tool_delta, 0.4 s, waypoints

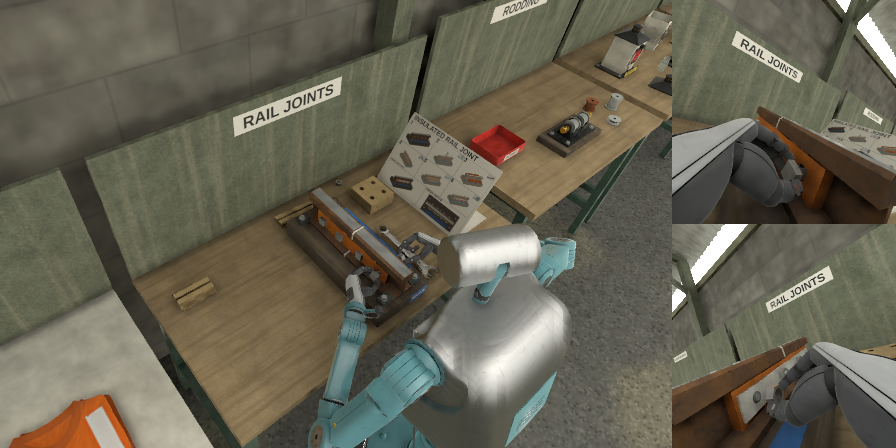R 317 1213 985, -80 33 -51, -60 -34 72, 9, tips 15 30 124, 15 63 126, 7 45 62. L 212 1213 895, 66 33 68, 62 28 -74, 24, tips 15 -26 124, 24 -65 126, 7 -64 126. Base. Camera 1329, 6 74 67, 100 -8 0

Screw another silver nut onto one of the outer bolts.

R500500500500500500491t502517495i502483495m500500500 L500500500500500500482t502480494i498512497m499510495 B500500500
